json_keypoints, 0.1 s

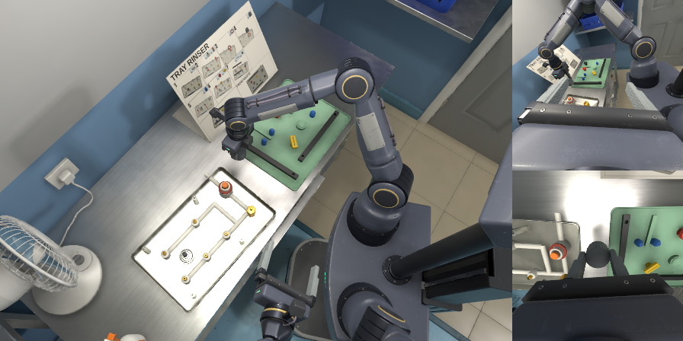R 529 -261 132, 0 0 -100, -35 -94 0, 43. L 321 99 376, -9 -94 -34, -92 21 -34, 110. Camera 390 261 1217, 6 -39 -92, -98 -20 2
{"right": {"points": [529.0, -260.7, 251.6, 540.0, -231.6, 131.4, 517.9, -291.0, 131.7]}, "left": {"points": [331.9, 211.0, 416.6, 261.5, 112.2, 354.3, 380.6, 84.9, 398.4]}}

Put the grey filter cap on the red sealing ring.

{"right": {"points": [539.5, -213.7, 250.7, 546.4, -187.5, 130.8, 533.0, -239.4, 130.6]}, "left": {"points": [331.8, 211.1, 416.7, 261.4, 112.2, 354.2, 380.6, 84.9, 398.5]}}
